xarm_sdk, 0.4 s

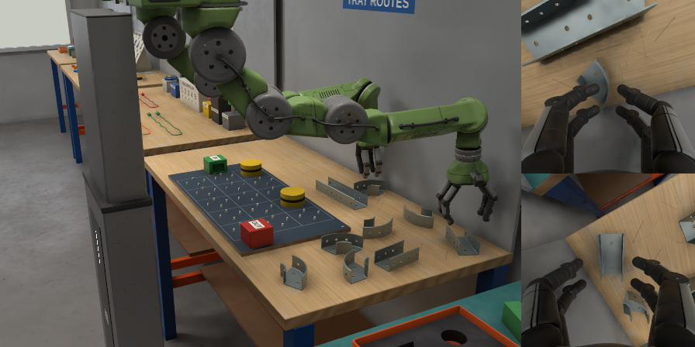R 663 -360 905, 8 -2 -100, -90 42 -8, 70, tips 18 -43 147, 18 43 147, -18 43 147, -18 -43 147. L 680 67 885, 10 -2 -99, 32 95 1, 24, tips 18 20 146, 18 -20 146, -18 -20 146, -18 20 147. Base. Camera -325 -1295 1475, 39 86 -34, 91 -42 -2
right.set_servo_cartesian([663.4, -360.1, 905.4, -175.4, 0.9, -114.7])
right.set_gripper_position(471)
right.move_thumb(18.4, -42.9, 146.8)
right.move_index(18.4, 43.0, 146.7)
right.move_middle(-18.4, 43.0, 146.7)
right.move_ring(-18.4, -43.0, 146.7)
left.set_servo_cartesian([680.0, 67.0, 884.7, 179.4, 6.0, 161.3])
left.set_gripper_position(163)
left.move_thumb(18.4, 20.0, 146.2)
left.move_index(18.4, -20.1, 146.5)
left.move_middle(-18.4, -20.1, 146.5)
left.move_ring(-18.4, 19.7, 146.6)
base.move(0.0, 0.0, 0.0)

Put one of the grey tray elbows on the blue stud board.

right.set_servo_cartesian([663.3, -360.0, 905.1, -175.5, 0.9, -114.7])
right.set_gripper_position(473)
right.move_thumb(18.4, -42.7, 146.7)
right.move_index(18.4, 43.3, 146.7)
right.move_middle(-18.4, 43.4, 146.7)
right.move_ring(-18.4, -43.3, 146.8)
left.set_servo_cartesian([679.2, 66.6, 850.8, 179.4, 5.9, 161.8])
left.set_gripper_position(64)
left.move_thumb(18.4, 15.6, 146.2)
left.move_index(18.4, -14.2, 146.4)
left.move_middle(-18.4, -14.1, 146.4)
left.move_ring(-18.4, 13.7, 146.5)
base.move(-0.2, 0.0, 0.0)
